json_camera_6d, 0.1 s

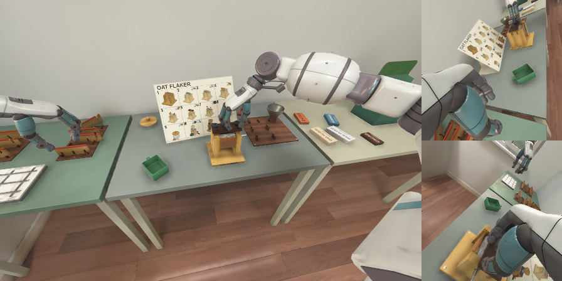R 102 -67 680, 0 74 67, -97 16 -18, 32, tips 22 30 154, 30 83 154, 6 83 154. L -488 0 516, 0 75 66, -65 50 -57, 48, tips 21 -24 153, 30 -92 155, 6 -92 154. Base. Head -30 41. Camera 565, 0 -75 -66
{"right": {"position": [0.102, -0.067, 0.680], "rotation": [0.244, 0.648, -0.722, -0.970, 0.163, -0.181], "gripper": 0.032, "thumb": [0.022, 0.030, 0.154], "index": [0.030, 0.083, 0.154], "middle": [0.006, 0.083, 0.154]}, "left": {"position": [-0.488, 0.000, 0.516], "rotation": [0.760, 0.428, -0.489, -0.649, 0.502, -0.571], "gripper": 0.048, "thumb": [0.021, -0.024, 0.153], "index": [0.030, -0.092, 0.155], "middle": [0.006, -0.092, 0.154]}, "base": [0.000, 0.000, 0.000], "head": [-0.531, 0.722]}

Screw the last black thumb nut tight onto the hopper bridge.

{"right": {"position": [0.079, -0.069, 0.682], "rotation": [0.294, 0.632, -0.717, -0.956, 0.195, -0.220], "gripper": 0.029, "thumb": [0.022, 0.033, 0.153], "index": [0.030, 0.082, 0.154], "middle": [0.006, 0.083, 0.155]}, "left": {"position": [-0.487, 0.000, 0.517], "rotation": [0.760, 0.428, -0.489, -0.649, 0.502, -0.571], "gripper": 0.048, "thumb": [0.021, -0.024, 0.153], "index": [0.030, -0.092, 0.155], "middle": [0.006, -0.091, 0.154]}, "base": [0.000, 0.000, 0.000], "head": [-0.531, 0.722]}
